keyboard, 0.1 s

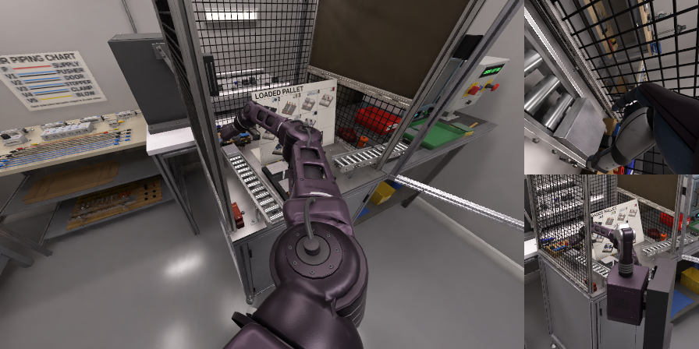R -141 422 645, -14 87 47, -95 1 -31, 47, tips 13 -1 104, 13 80 105, 5 36 62, -8 34 56, -18 33 50. Base. Head -60 43. Camera 514, 0 68 73, 100 0 0

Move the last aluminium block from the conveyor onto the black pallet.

-
